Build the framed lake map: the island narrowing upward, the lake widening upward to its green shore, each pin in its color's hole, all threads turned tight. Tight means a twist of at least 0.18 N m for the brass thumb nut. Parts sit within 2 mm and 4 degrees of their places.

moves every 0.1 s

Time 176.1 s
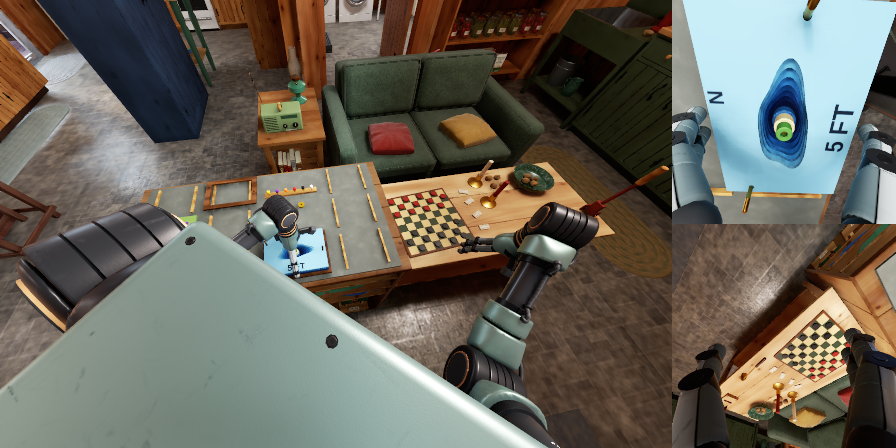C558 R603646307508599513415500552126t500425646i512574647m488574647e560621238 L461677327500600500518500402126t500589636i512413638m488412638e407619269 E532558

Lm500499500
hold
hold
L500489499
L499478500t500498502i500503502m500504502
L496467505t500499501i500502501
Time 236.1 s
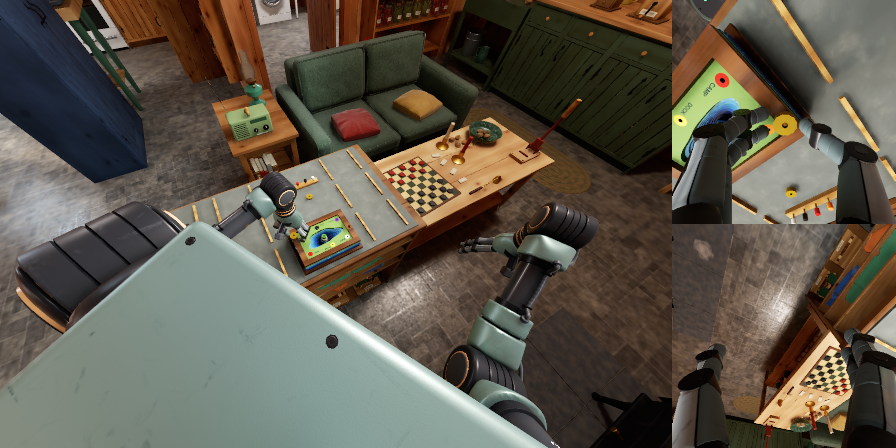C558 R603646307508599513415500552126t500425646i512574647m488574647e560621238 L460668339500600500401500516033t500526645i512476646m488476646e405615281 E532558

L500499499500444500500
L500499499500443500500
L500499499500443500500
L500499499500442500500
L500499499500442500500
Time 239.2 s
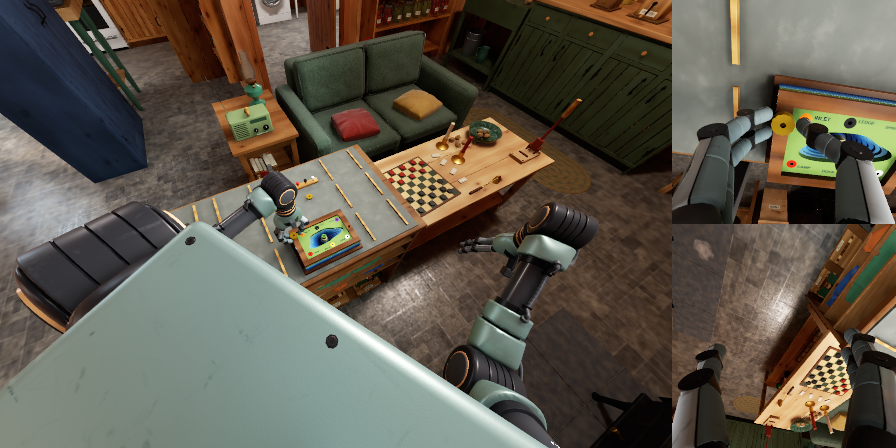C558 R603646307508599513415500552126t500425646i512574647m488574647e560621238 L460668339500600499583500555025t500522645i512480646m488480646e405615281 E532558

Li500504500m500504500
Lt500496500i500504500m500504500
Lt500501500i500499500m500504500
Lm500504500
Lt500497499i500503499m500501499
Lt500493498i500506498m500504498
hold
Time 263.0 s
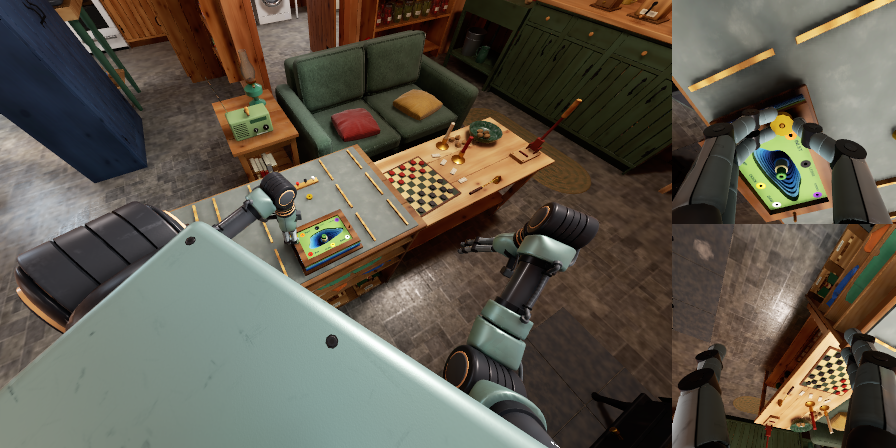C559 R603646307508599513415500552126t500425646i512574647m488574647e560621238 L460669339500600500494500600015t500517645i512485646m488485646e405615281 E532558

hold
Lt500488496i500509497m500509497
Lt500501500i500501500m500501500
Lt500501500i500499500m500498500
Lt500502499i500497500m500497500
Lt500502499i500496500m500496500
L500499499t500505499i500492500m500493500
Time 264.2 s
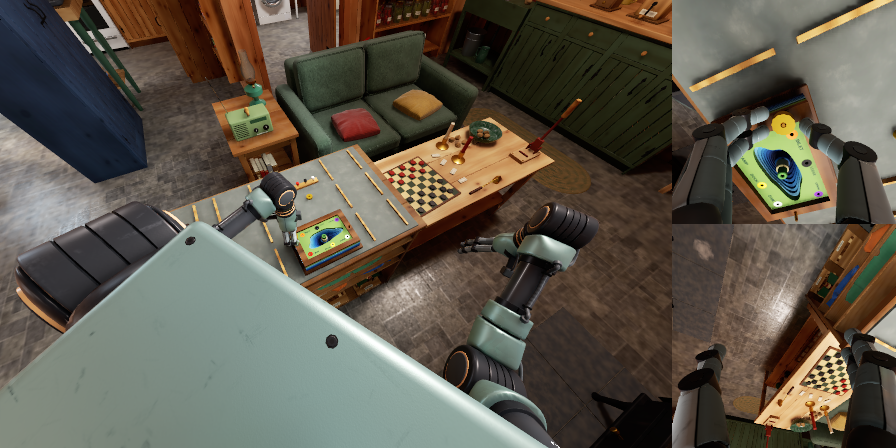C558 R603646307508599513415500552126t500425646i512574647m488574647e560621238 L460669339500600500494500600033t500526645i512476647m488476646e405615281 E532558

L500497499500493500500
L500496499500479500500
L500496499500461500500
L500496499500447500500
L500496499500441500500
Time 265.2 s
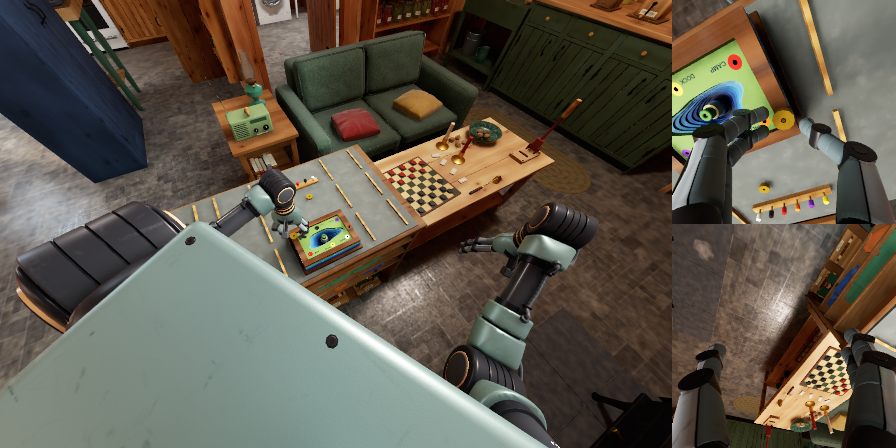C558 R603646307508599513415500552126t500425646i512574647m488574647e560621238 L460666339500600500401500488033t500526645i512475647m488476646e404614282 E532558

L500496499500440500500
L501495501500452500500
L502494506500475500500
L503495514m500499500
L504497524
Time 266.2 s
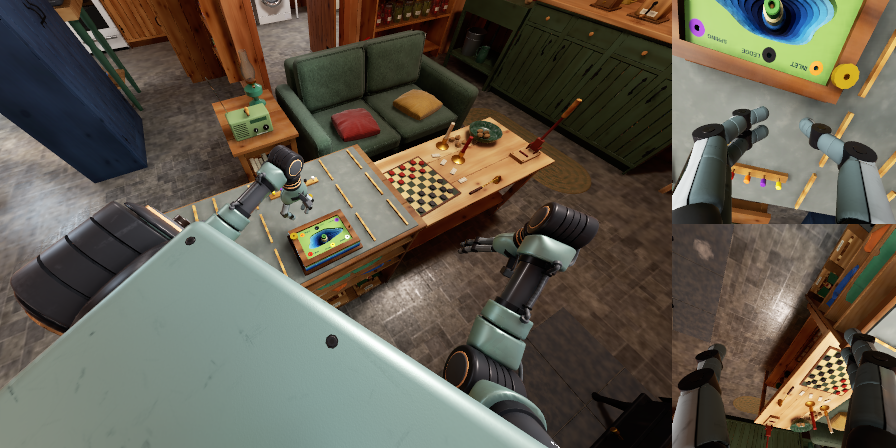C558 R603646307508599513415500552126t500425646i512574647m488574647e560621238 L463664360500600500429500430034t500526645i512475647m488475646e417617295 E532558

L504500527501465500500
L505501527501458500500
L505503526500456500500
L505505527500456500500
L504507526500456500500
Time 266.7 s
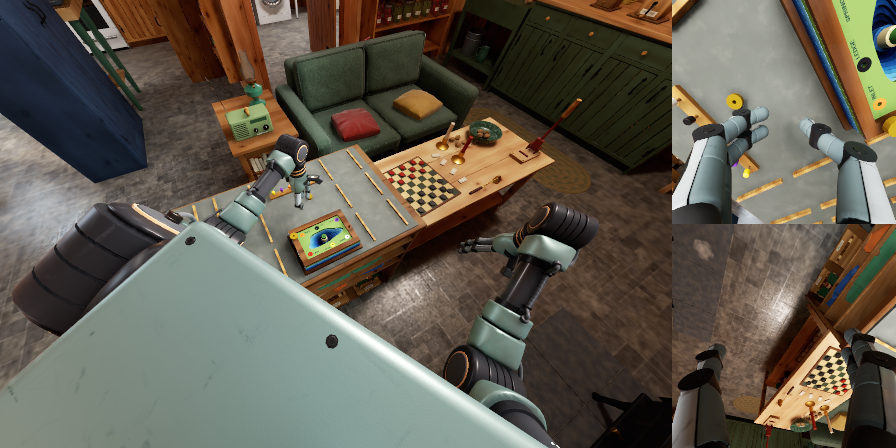C558 R603646307508599513415500552126t500425646i512574647m488574647e560621238 L465666375500600499494499400034t500526645i512475647m488475646e428616304 E532558

L504508525501457501500
L504510524501455501500
L504510522501455500500
L503511520501456500500
L503510518501456500500
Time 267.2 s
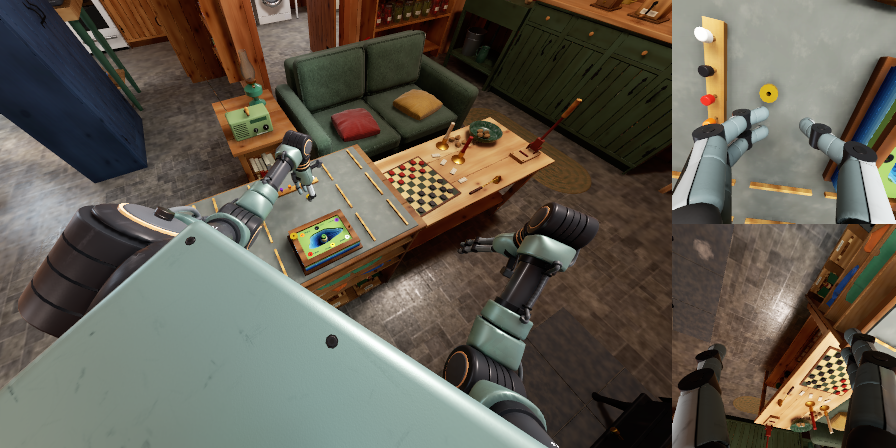C559 R603646307508599513415500552126t500425646i512574647m488574647e560621238 L467672387500600500566500425034t500526645i512475647m488475646e438613311 E532558

L503509515501455500500
L502507513501460500500
L502506511500469500500
L502506508500480500500
L501506504
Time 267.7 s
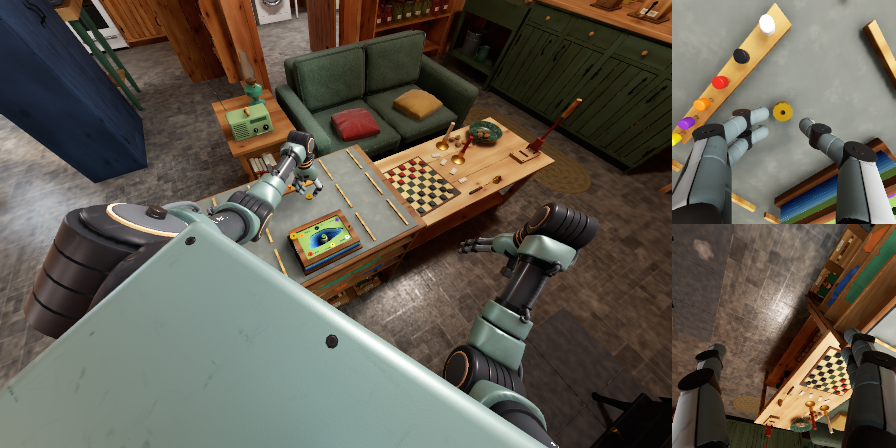C559 R603646307508599513415500552126t500425646i512574647m488574647e560621237 L468677393500600499596500471034t500526645i512475647m488475646e444609317 E532558

L500506501
L500505499501500501500
L500503499
L500501499500500500500
hold
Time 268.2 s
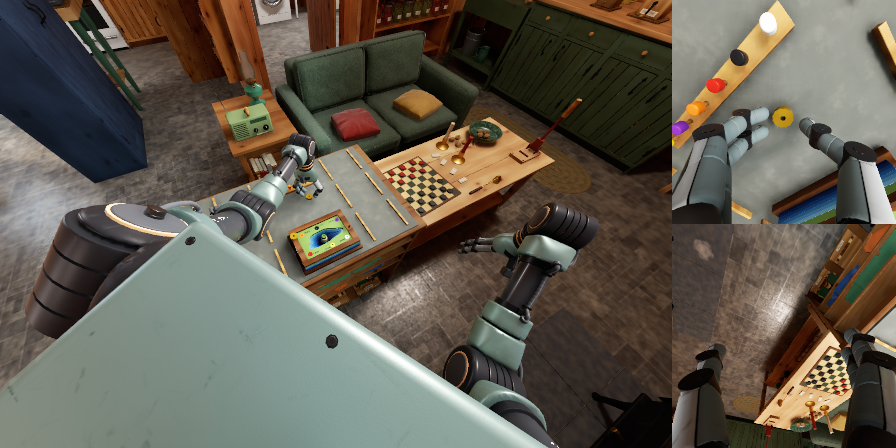C559 R603646307508599513415500552126t500425646i512574647m488574647e560621238 L468679394500600500596500471034t500526645i512475647m488475646e446609318 E532558

L500498499
hold
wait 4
L500501498
L500504498
L500507498
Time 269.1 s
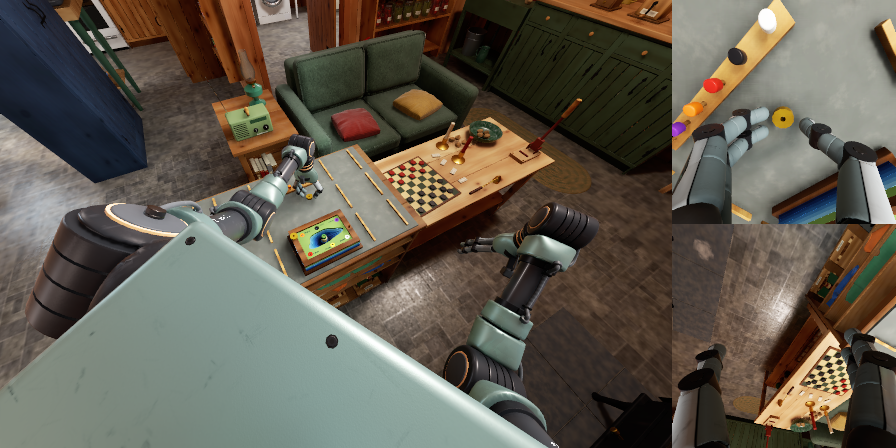C559 R603646307508599513415500552126t500425646i512574647m488574647e560621238 L468681393500600500596500471034t500526645i512475647m488475646e446609318 E532558

L500508498
L500507498
L500505499
hold
hold
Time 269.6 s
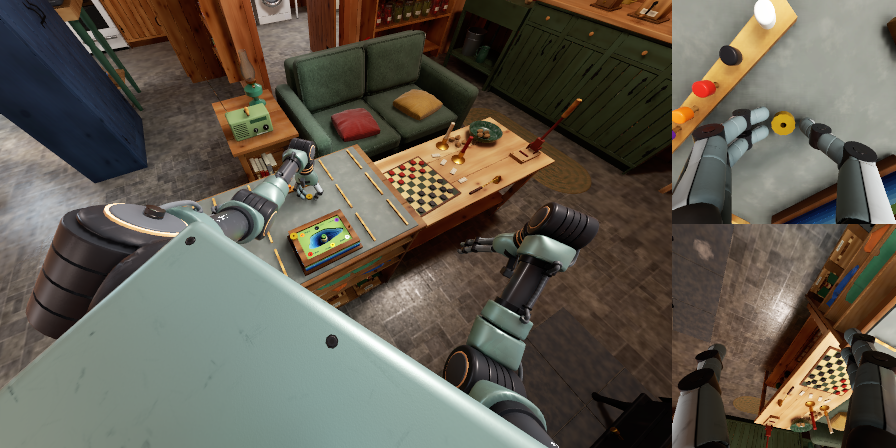C559 R603646307508599513415500552126t500425646i512574647m488574647e560621238 L468684393500600500596500471034t500526645i512476646m488475646e447609318 E532558

hold
Lt500496500i500505500m500505500
hold
Lt500496500
Lt500496500i500505500m500505500
Lt500496500i500505500m500505500
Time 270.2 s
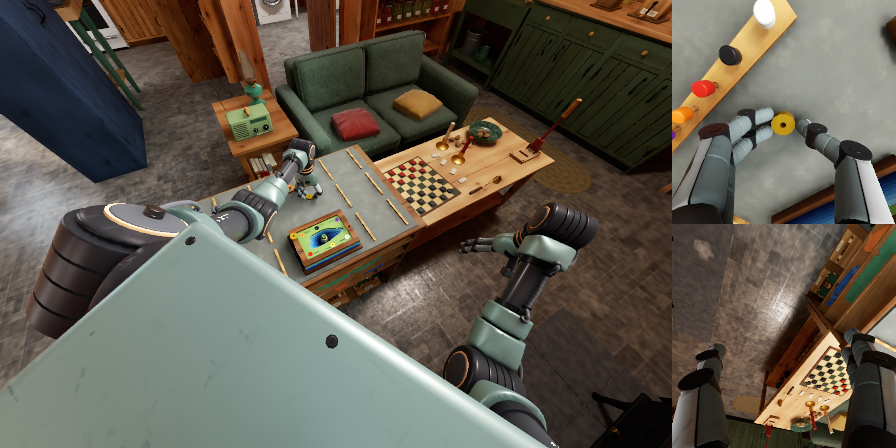C559 R603646307508599513415500552126t500425646i512574647m488574647e560621237 L468684393500600500596500471023t500521645i512481647m488481647e447609318 E532558

Lt500496500i500505500m500505500
Lt500496500i500505500m500505500
Lt500501500i500500499m500502500
Lt500496499i500503499m500503499
Lt500492497i500506498m500505498
Lt500488496i500509497m500507497
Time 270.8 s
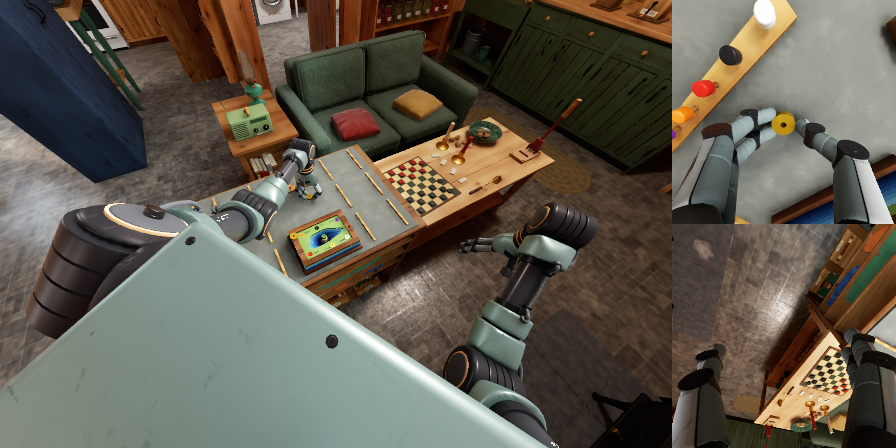C559 R603646307508599513415500552126t500425646i512574647m488574647e560621238 L468684393500600500596500471018t500519646i512483647m488484647e447609318 E532558

Lm500507497
Lt500489496m500508497
hold
hold
L500487498
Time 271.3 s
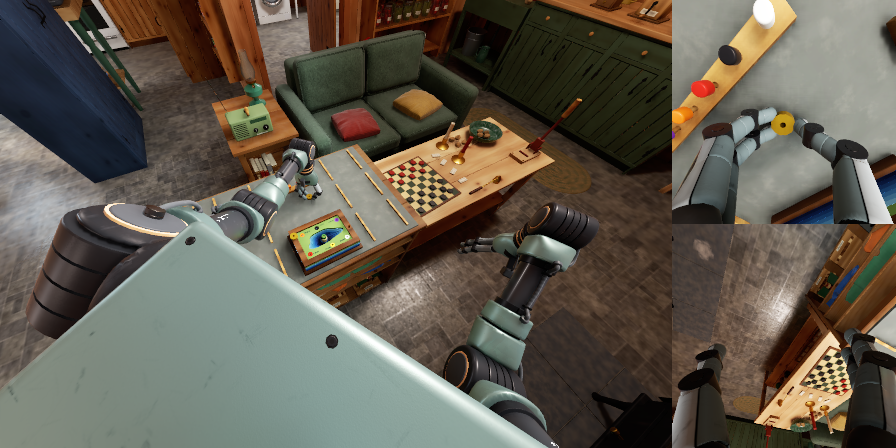C559 R603646307508599513415500552126t500425646i512574647m488574647e560621237 L468684393500600500596500471017t500518645i512484646m488485646e447609318 E532558

L500474498
L500459499
L502453496500499500500
L513462484500494500500
L525477471500487500500
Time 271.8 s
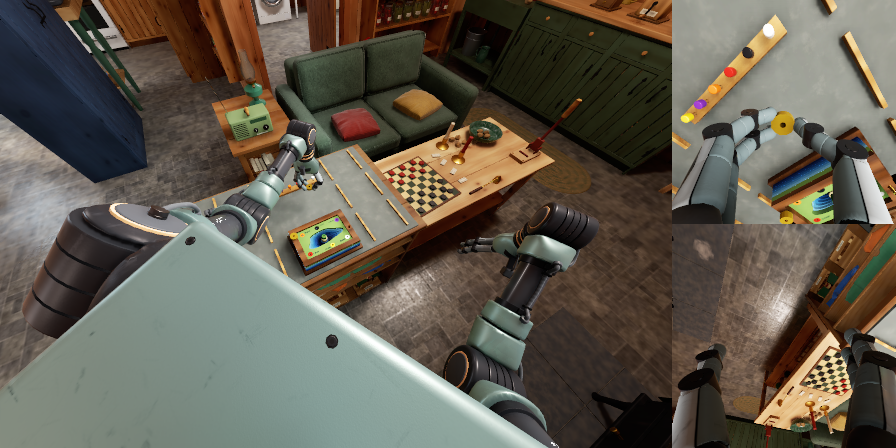C559 R603646307508599513415500552126t500425646i512574647m488574647e560621237 L471665390500600500597500476017t500518645i512484646m488485646e443610316 E532558

L534490461500479500500
L537495458500472500500
L538497456499469500500
L538498457499468500500
L537498458500469500500
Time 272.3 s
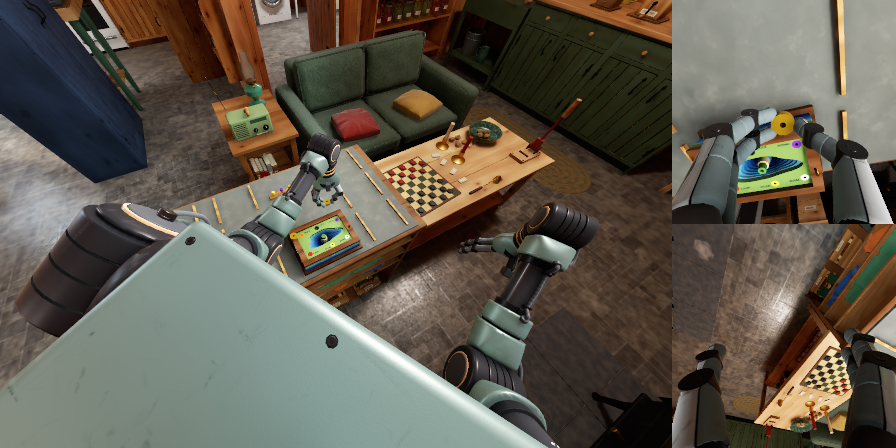C558 R603646307508599513415500552126t500425646i512574647m488574647e560621238 L490663369500600500597500525017t500518645i512484646m488485646e450620303 E532558

L537498458500469500500
L535497459500469500500
L532497462499470500500
L529498466499475500500
L524499472500482500500
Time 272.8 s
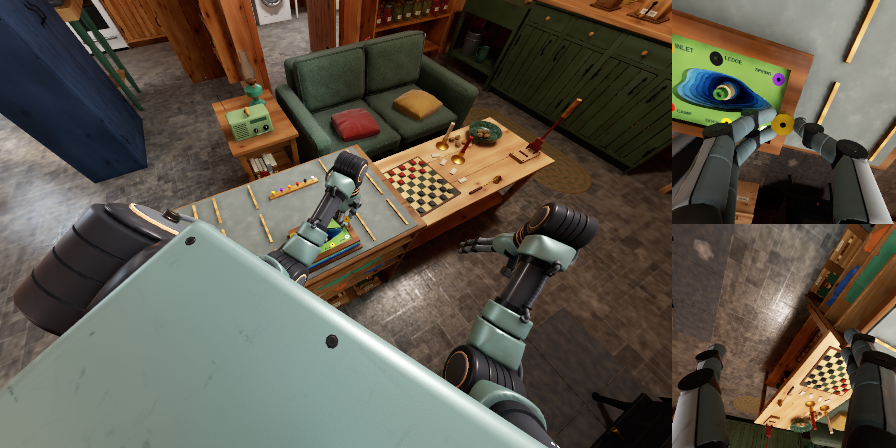C558 R603646307508599513415500552126t500425646i512574647m488574647e560621238 L506663351499600499573501568017t500518645i512484646m488485646e465625287 E532558

L516501481500490500500
L510502487
L504502494
hold
L500499499
hold
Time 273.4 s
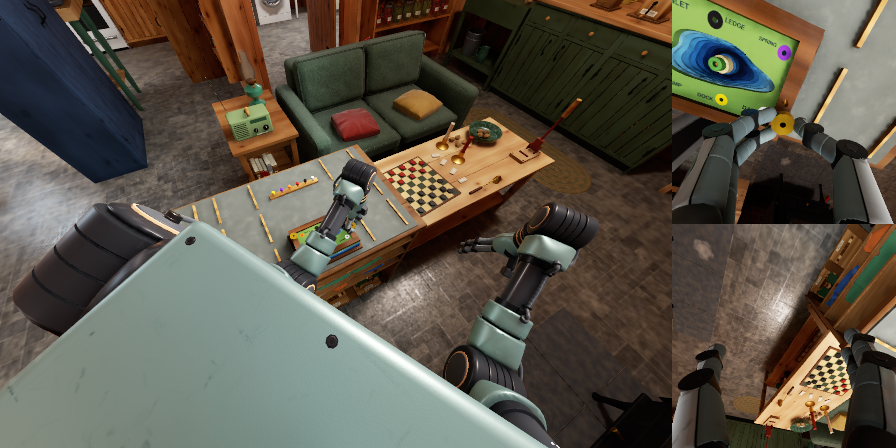C558 R603646307508599513415500552126t500425646i512574647m488574647e560621238 L510664346500600499569501572017t500518645i512484646m488485646e470626281 E532558

hold
hold
hold
hold
hold
hold
L499500500
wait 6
L495500505
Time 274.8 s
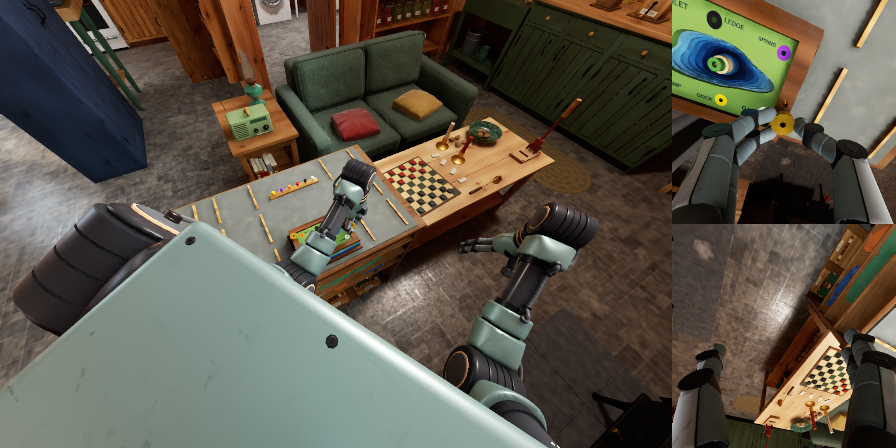C558 R603646307508599513415500552126t500425646i512574647m488574647e560621238 L510664346500600499569501572017t500518645i512484646m488485646e470626281 E532558

L491502510
L491502509
L496502503
L499503500
L500503498
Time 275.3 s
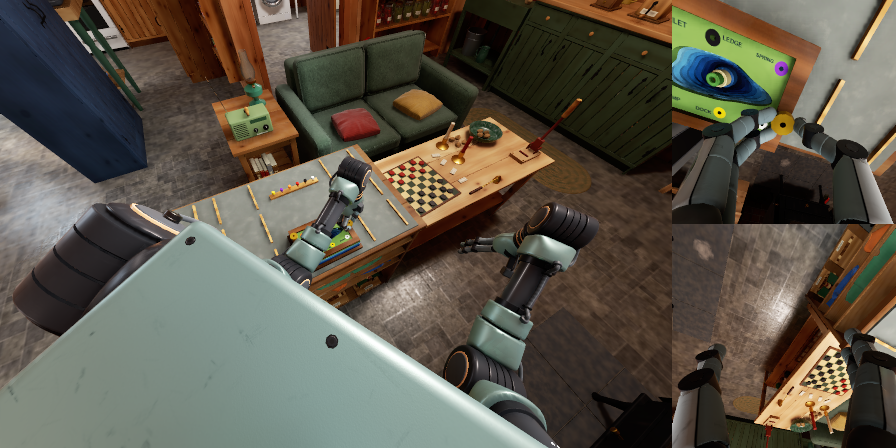C559 R603646307508599513415500552126t500425646i512574647m488574647e560621238 L508665350500600499569501572017t500518645i512484646m488485646e467626284 E532558

hold
L500500499
hold
hold
hold
L500501499
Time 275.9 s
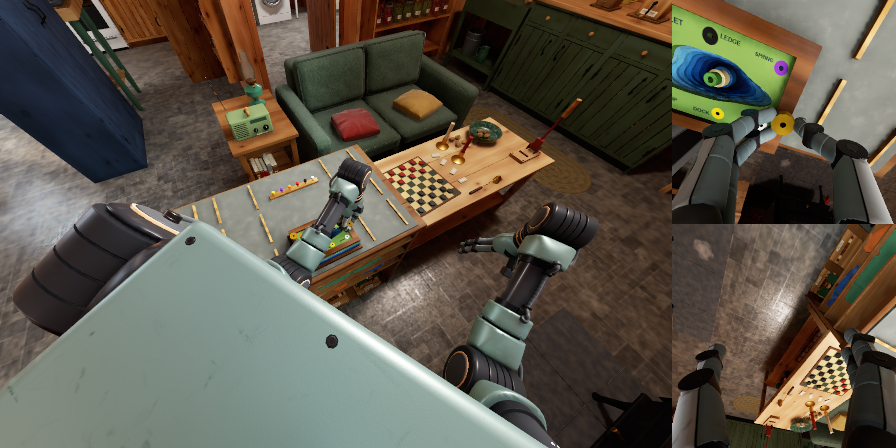C558 R603646307508599513415500552126t500425646i512574647m488574647e560621238 L508666350500600499569501572017t500518645i512484646m488485646e467626284 E532558

L500503499
L499504499
L499503499
L499502499
L499501499
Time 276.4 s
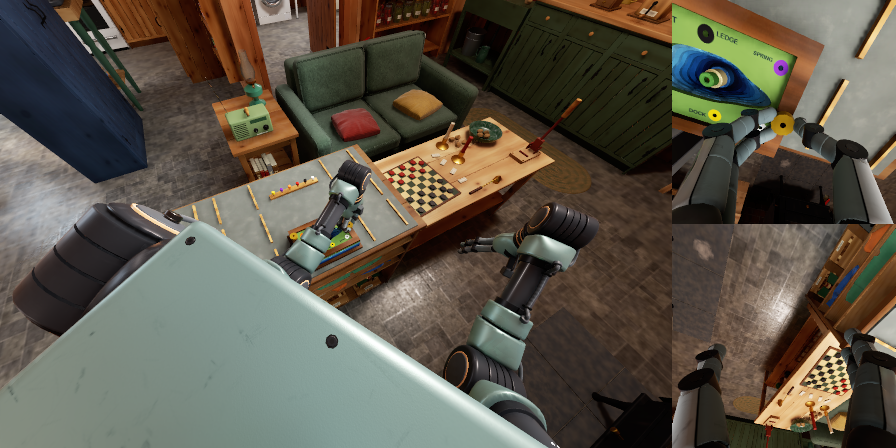C558 R603646307508599513415500552126t500425646i512574647m488574647e560621238 L508668350500600499569501572017t500518645i512484646m488485646e467626284 E532558

L499499499
hold
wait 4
L499499499500523500500
L500499499500546500500
L500499499500559500500
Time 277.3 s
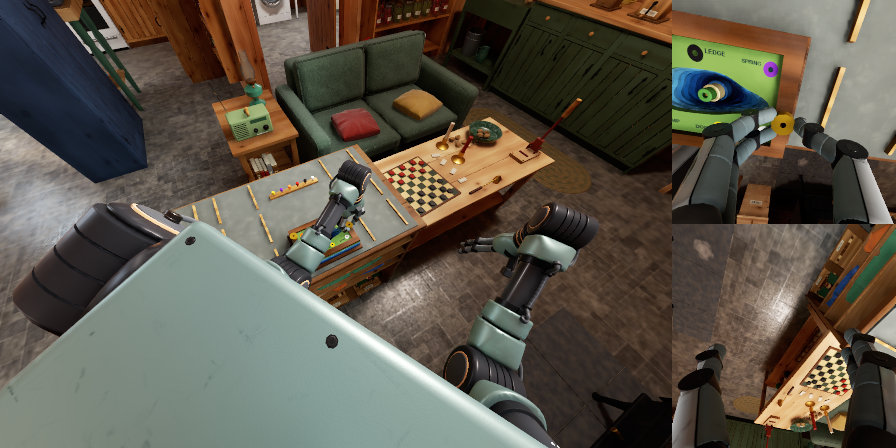C558 R603646307508599513415500552126t500425646i512574647m488574647e560621238 L508668349499600499587501548017t500518645i512484646m488485646e467626283 E532558

L499499499500559499500
L499499499500558499500
L500499499501559500500
L500499499501560500500
L500499499500560500500
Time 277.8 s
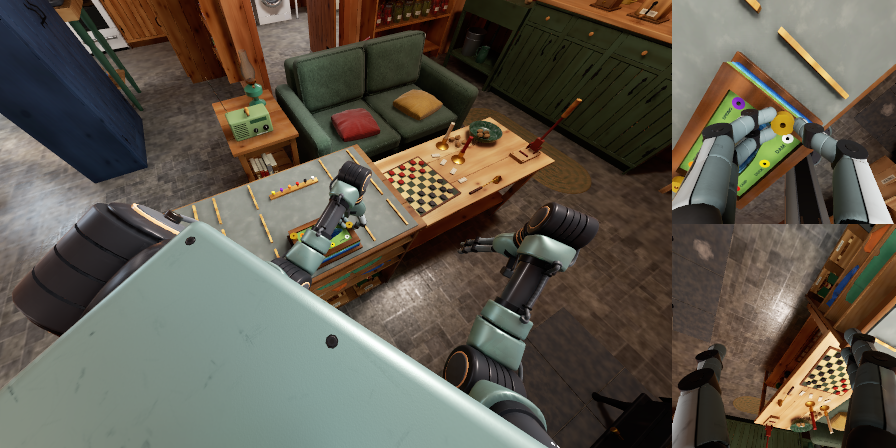C558 R603646307508599513415500552126t500425646i512574647m488574647e560621238 L508668349499600500586501449017t500518645i512484646m488485646e467626283 E532558

L499499500500559500500
L500499500500560500500
L500499499500560500500
L500499499500560500500
L500499499500559499500
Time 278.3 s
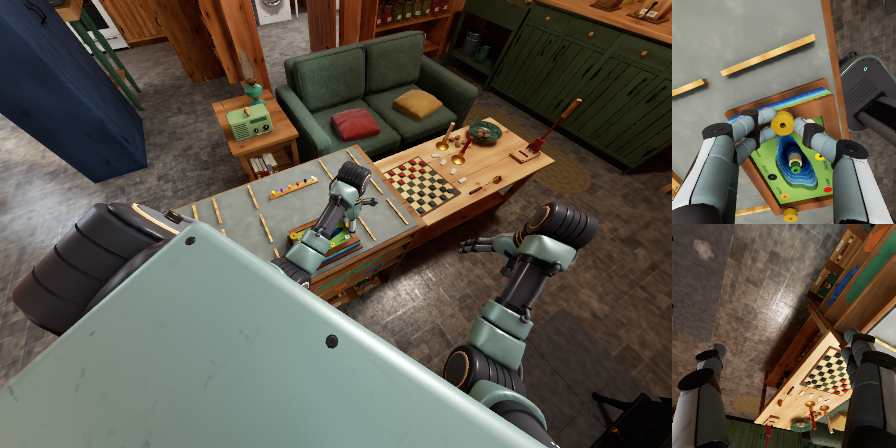C558 R603646307508599513415500552126t500425646i512574647m488574647e560621238 L508668349500600501500501400017t500518645i512484646m488485646e467626283 E532558

L500499500500560499500
L500499499500559500500
L500499499500559500500
L500500499500559500500
L500500499500560500500
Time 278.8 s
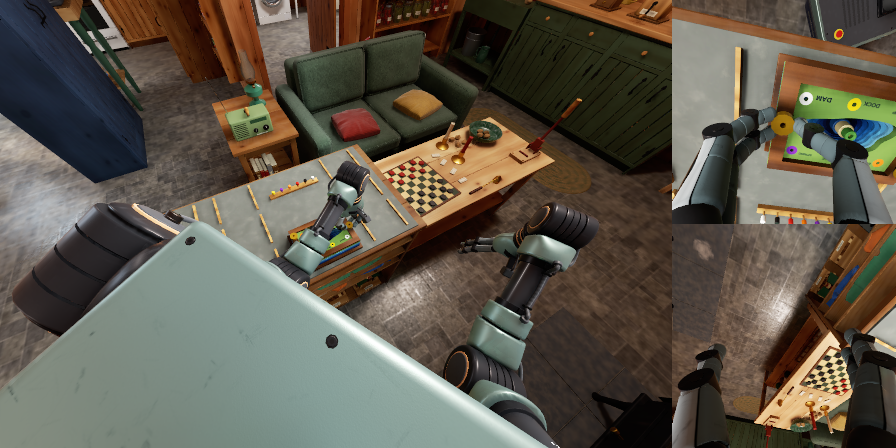C558 R603646307508599513415500552126t500425646i512574647m488574647e560621238 L507668349500600500413501450017t500518645i512484646m488485646e466626283 E532558

L500499499500559500500
L500499499500559500500
L500499499500560500500
L500499499500559500500
L500499499500560500500
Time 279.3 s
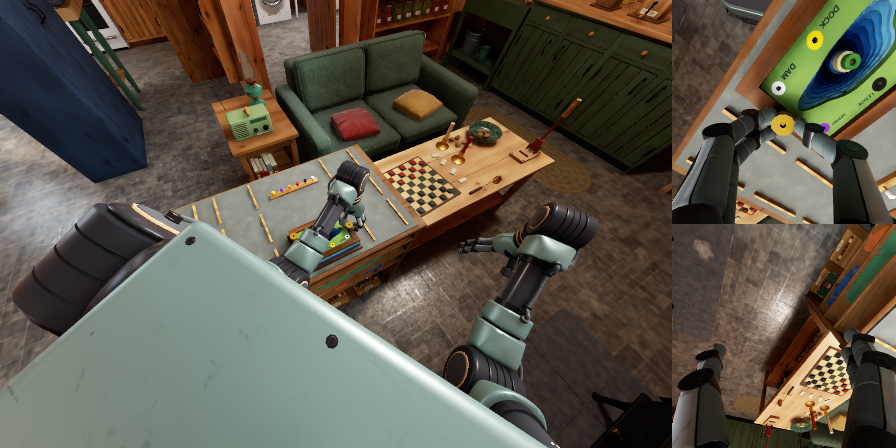C558 R603646307508599513415500552126t500425646i512574647m488574647e560621238 L507668350501600500412501548017t500518645i512484646m488485646e466626283 E532558

L500499499500560500500
L500499499500559500500
L500500499500560500500
L500500499500560500500
L500499499500557500500t500492497i500506499m500506499
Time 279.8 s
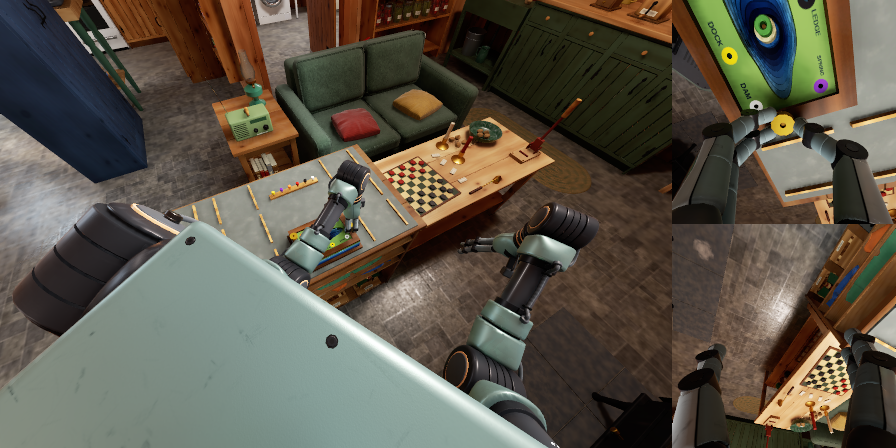C558 R603646307508599513415500552126t500425646i512574647m488574647e560621238 L508668350500600499498501600017t500518645i512484646m488485646e466626284 E532558

L500499499501536500500t500497499i500502499m500502499
L499500499501514500500t500501500i500499500m500499500
L499500499500503500500t500502500i500498500m500498500
Lt500503500i500497500m500497500
Lt500504500i500496500m500496500
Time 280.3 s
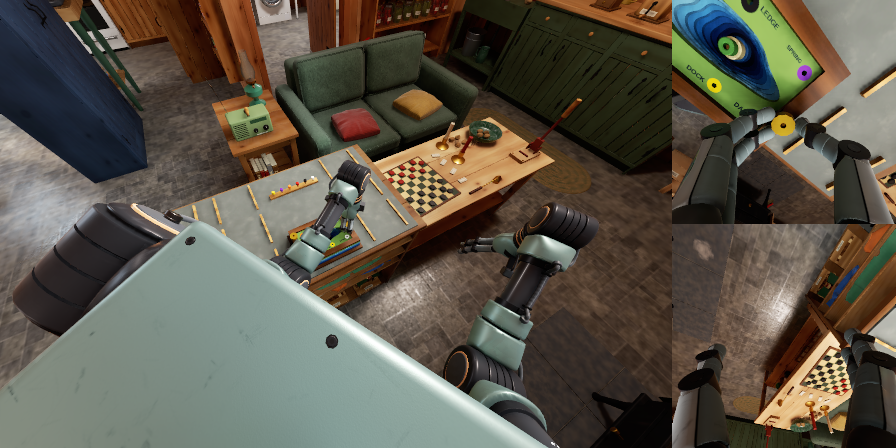C558 R603646307508599513415500552126t500425646i512574647m488574647e560621238 L508668350500600499531501595021t500520645i512482647m488483647e467626284 E532558

Lt500506500i500494500m500493500
Lt500504500
hold
hold
L500499499500496500500
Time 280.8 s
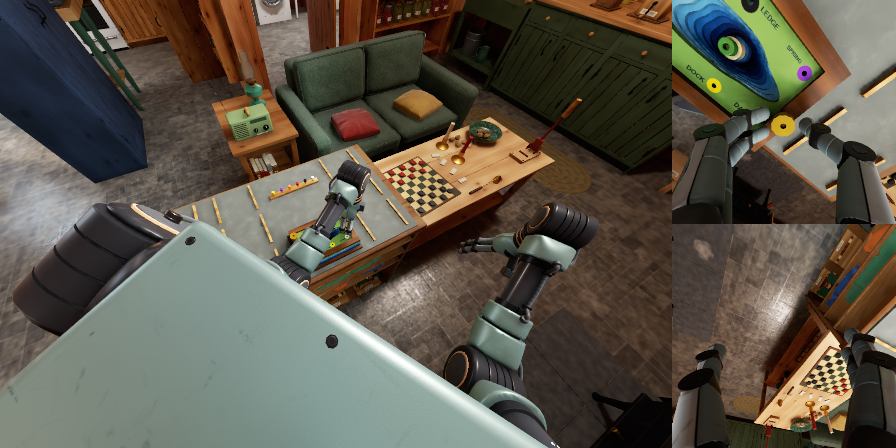C558 R603646307508599513415500552126t500425646i512574647m488574647e560621238 L507668350500600499530501595033t500525645i512476647m488476647e466626284 E532558

L500499499500477500500
L500499499500456500500
L499499499501443500500
L499499499501440500500
L499499499500440500500
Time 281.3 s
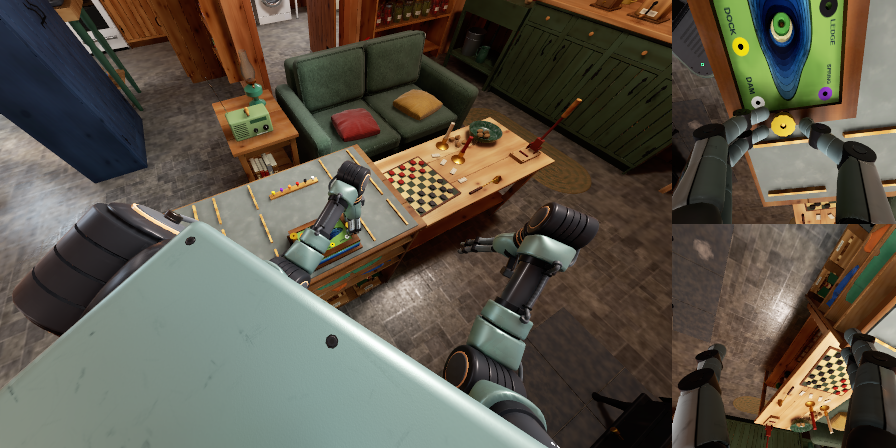C558 R603646307508599513415500552126t500425646i512574647m488574647e560621238 L507668350500600500460500592033t500525645i512476647m488476647e466626283 E532558

L500499499500440500500
L499499499500441500500
L500499499500441500500
L500499499500441500500
L500499499500441500500
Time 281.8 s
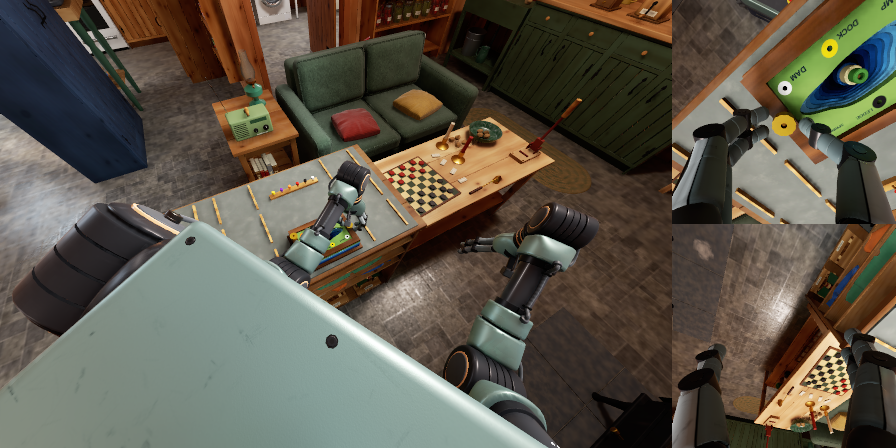C558 R603646307508599513415500552126t500425646i512574647m488574647e560621238 L508668350500600500401500511033t500525645i512476647m488476647e466626283 E532558

L499499498500441500500
L499499499500441500500
L500499499500441500500
L500499499500440500500
L500499499500440500500
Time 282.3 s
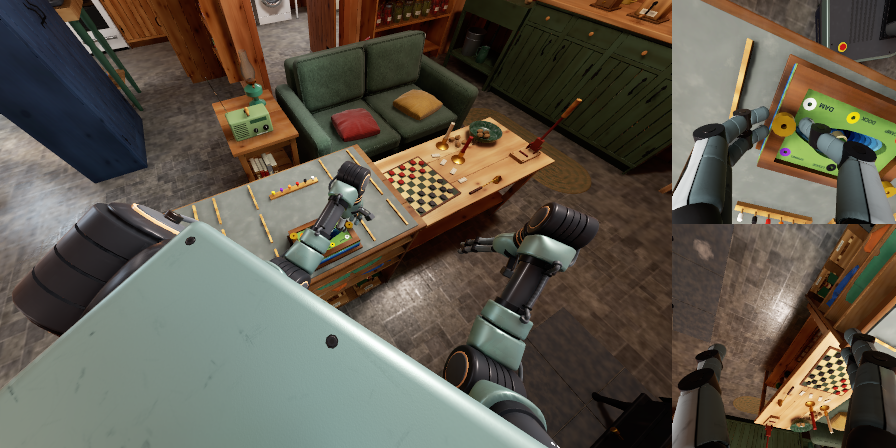C558 R603646307508599513415500552126t500425646i512574647m488574647e560621238 L508668349500600500440500420033t500525645i512476647m488476647e466626283 E532558

L500499499501441500500
L500499499501440500500
L499499499500441500500
L499499500500440500500
L499499500500440500500
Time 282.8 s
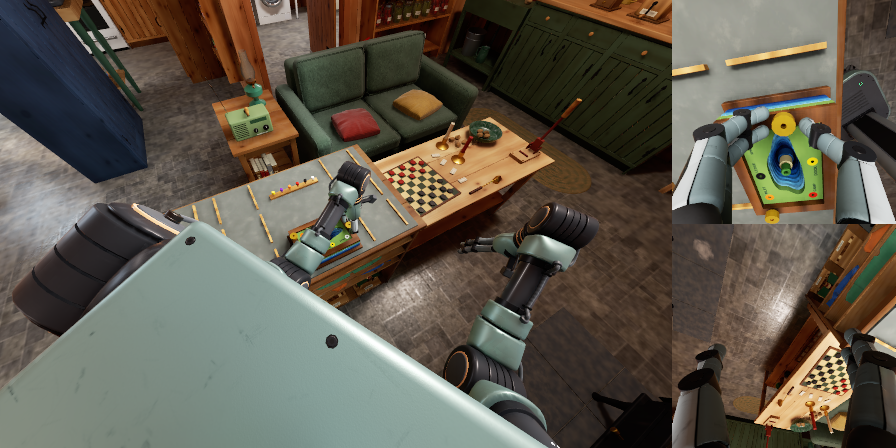C558 R603646307508599513415500552126t500425646i512574647m488574647e560621238 L507668349500600500537500407033t500525645i512476647m488476647e467626283 E532558

L500499499500440500500
L500498499500440500500
L500499499500441500500
L500499499500441500500
L499499499500440500500
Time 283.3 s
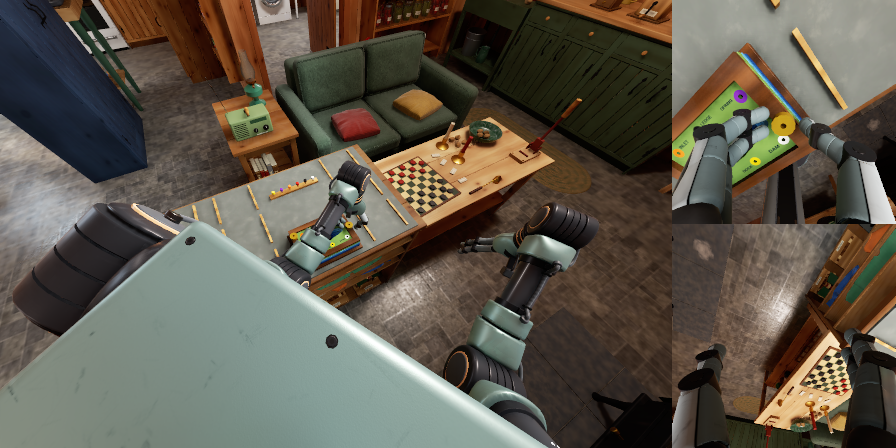C558 R603646307508599513415500552126t500425646i512574647m488574647e560621238 L508668349500600500599500486033t500525645i512476647m488476647e467626283 E532558

L499499499500440500500
L499499499500441500500
L500499499500444500500
L500499499500463500500
hold
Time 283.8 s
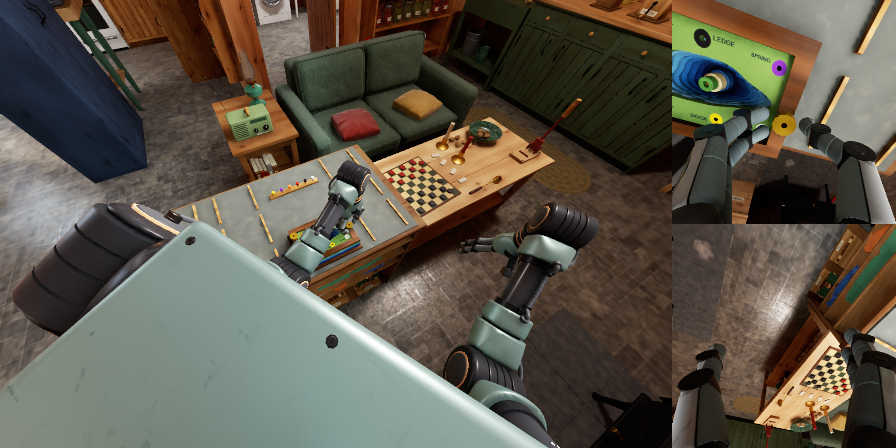C558 R603646307508599513415500552126t500425646i512574647m488574647e560621238 L508668349500600499570500571033t500525645i512476647m488476647e466626283 E532558

hold
hold
Lt500495500i500505500m500505500
hold
Lt500495500i500505500m500505500
Lt500495500i500505500m500505500
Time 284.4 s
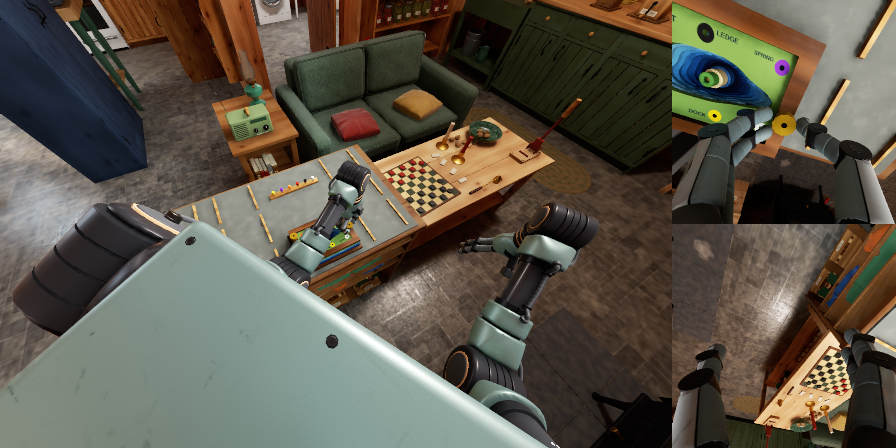C558 R603646307508599513415500552126t500425646i512574647m488574647e560621238 L508668349500600499569500572024t500521645i512480647m488480647e466626283 E532558

Lt500498500i500505500m500505500
Lt500501500i500505500m500505500
Lt500501500i500505500m500505500
Li500500499m500502500
Lt500494498i500503499m500502499
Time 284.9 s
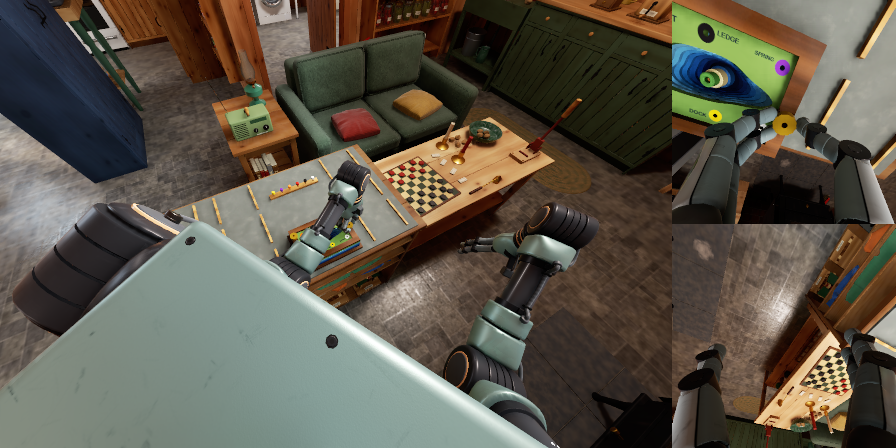C558 R603646307508599513415500552126t500425646i512574647m488574647e560621238 L508668349500600499569500572020t500521646i512484647m488485647e467626283 E532558

L500499500t500489497i500505498m500504498
Lt500488496i500507497m500506497
Lt500492497i500506498m500505498
L499499499500512500500m500506498
L499499499501534500500
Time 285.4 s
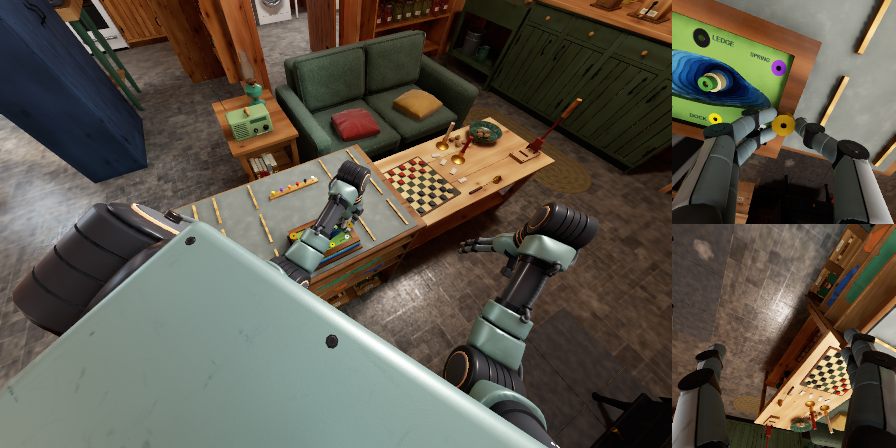C558 R603646307508599513415500552126t500425646i512574647m488574647e560621238 L508668349500600499577500564017t500519645i512484646m488485646e466626283 E532558

L499499499501552500500
L500499499500558500500
L500499499500559500500
L499499500500559500500
L499499500500560500500
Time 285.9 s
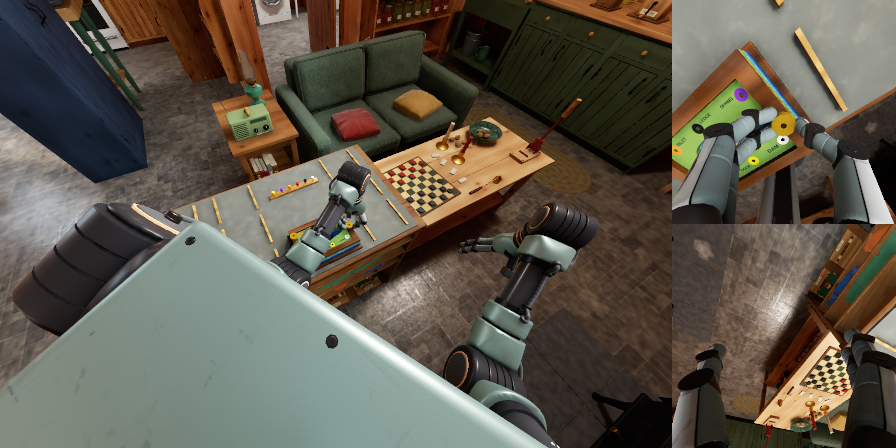C558 R603646307508599513415500552126t500425646i512574647m488574647e560621238 L508668349500600500595500468017t500519645i512484646m488485646e467626283 E532558

L500499500500560500500
L500499499500559500500t500491497i500507498
L500499499500560499500t500492498i500506498m500505498
L500499499500559499500i500507498m500506498
L500499500500559500500t500493498i500506498m500505498
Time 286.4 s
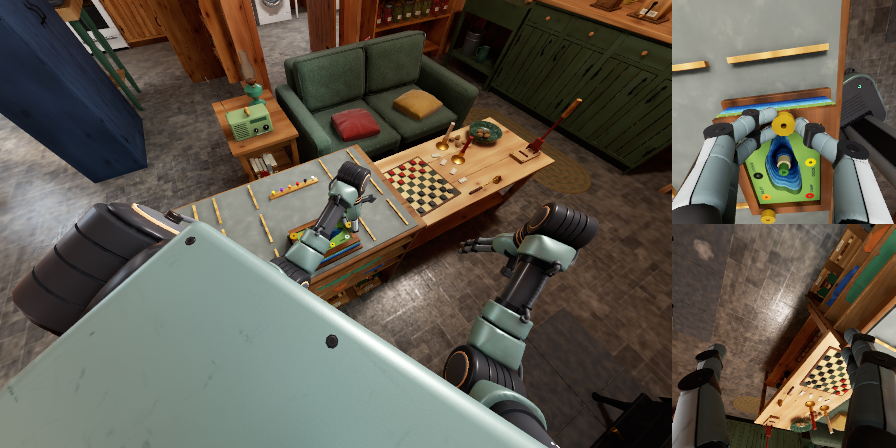C558 R603646307508599513415500552126t500425646i512574647m488574647e560621238 L508668349500600500521500402017t500519645i512485646m488485646e467626283 E532558

L500499499500560500500
L500499499500560500500
L500499499500560499500t500491497i500507498m500506498
L500499499500560500500t500492497i500506498m500505498
L500499499500560500500
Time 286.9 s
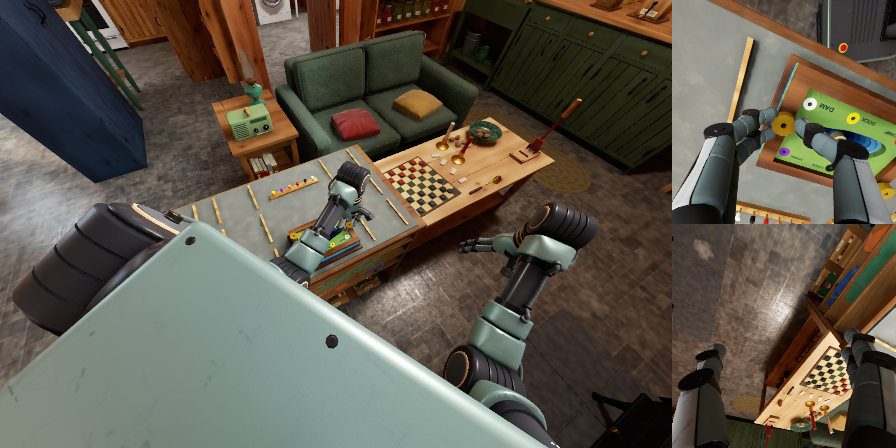C558 R603646307508599513415500552126t500425646i512574647m488574647e560621238 L508668349500600500426500433017t500519645i512485647m488485646e466626283 E532558

L500499499500559500500
L500499499500560500500
L500499499500559500500
L500499499500559500500
L500499499500560500500
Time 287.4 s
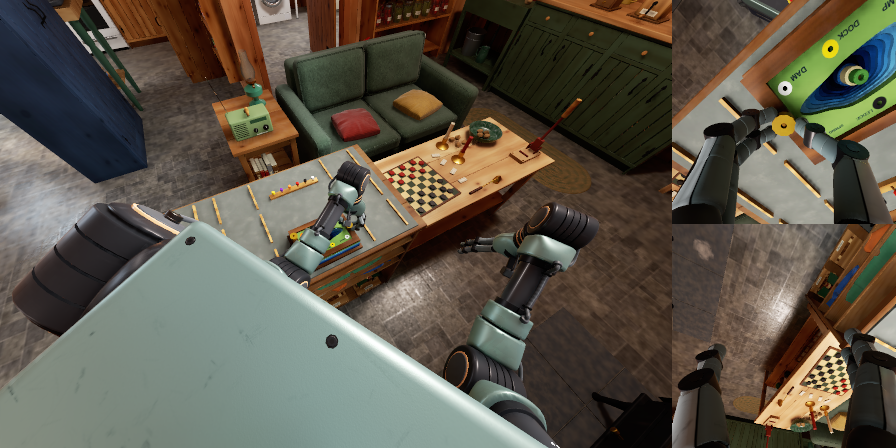C558 R603646307508599513415500552126t500425646i512574647m488574647e560621238 L508668349500600500405500530017t500519645i512485647m488485646e466626283 E532558

L500499499500558500500
L500499499500559500500
L500499499500560500500
L500499499500560500500
L500499499500560500500
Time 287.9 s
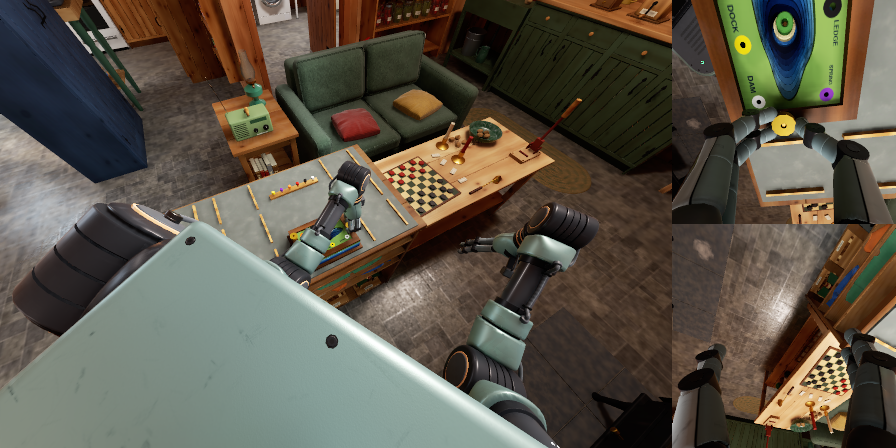C558 R603646307508599513415500552126t500425646i512574647m488574647e560621238 L508669350500600500478500597017t500519645i512485647m488485646e467626283 E532558

L500498499500559500500
L499498499500547500500t500496499i500503499m500503499
L499499499500525500500t500501500i500501500m500501500
Lt500502500i500499500m500499500
Lt500503500i500497500m500497500
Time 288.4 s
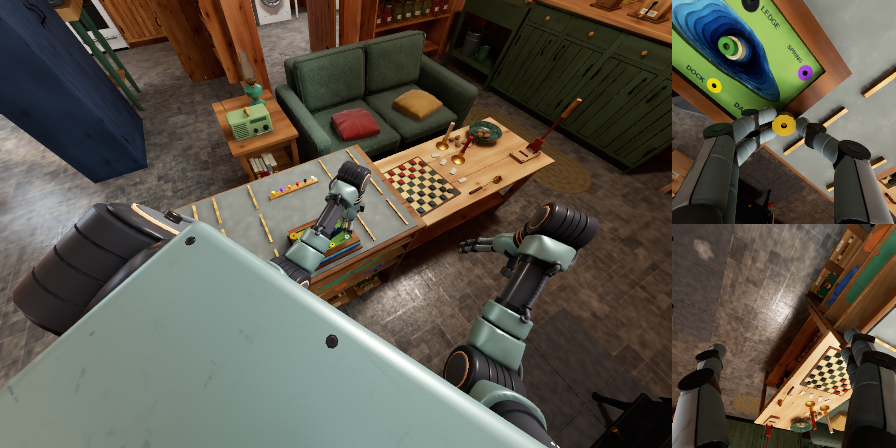C558 R603646307508599513415500552126t500425646i512574647m488574647e560621238 L507668349500600499531501595020t500521646i512483647m488484646e467626283 E532558

Lt500503500i500496500m500496500
Lt500505500i500492500m500492500
L500499499t500503500
hold
hold
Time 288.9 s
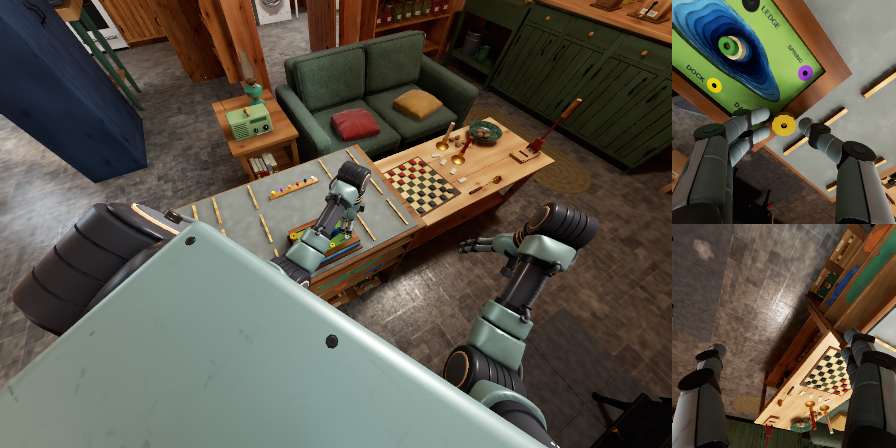C558 R603646307508599513415500552126t500425646i512574647m488574647e560621238 L508668349500600499530501595032t500525646i512476647m488476646e467626283 E532558

hold
L499499499500487500500
L499499499500465500500
L499498499500448500500
L500498499500442500500
